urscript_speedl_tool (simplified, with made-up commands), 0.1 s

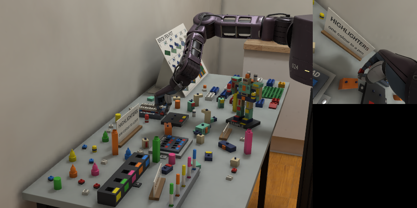R 30 654 1688, 0 100 0, -90 0 44, 3, tips 13 28 104, 13 50 105, 6 38 53, -9 35 47, -18 35 43. Base. Camera 1519, 0 35 94, 100 -1 0

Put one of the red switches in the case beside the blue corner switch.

speedl(in_tool([0.189, -0.120, 0.042, 0.05, 0.05, -0.14]), a=5)
rq_move(255)
set_thumb([0.000, 0.000, 0.000])
set_index([0.000, 0.000, 0.000])
set_middle([0.000, 0.000, 0.000])
set_ring([0.000, 0.000, 0.000])
set_little([0.000, 0.000, 0.000])
set_base([0.000, 0.000, 0.00])
